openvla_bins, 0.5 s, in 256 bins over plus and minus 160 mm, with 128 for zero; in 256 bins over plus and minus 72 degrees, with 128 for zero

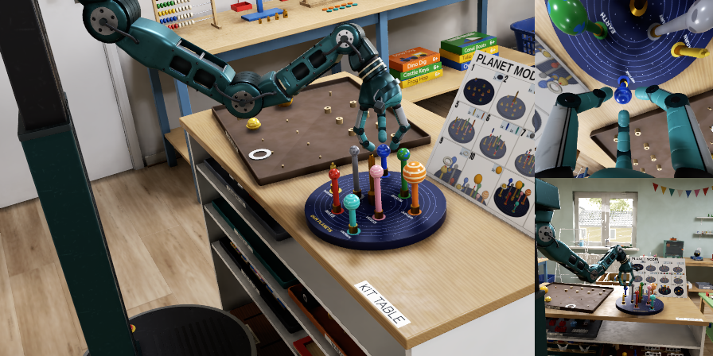R 257 -82 1496, 13 88 46, -77 -20 60, 39, tips 0 -28 152, 24 14 152, -24 14 152. Base. Camera 755, -12 -88 -46

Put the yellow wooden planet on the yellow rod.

127 122 125 128 128 128 73 128 125 129 130 129 129 125 130 129 128 128 128
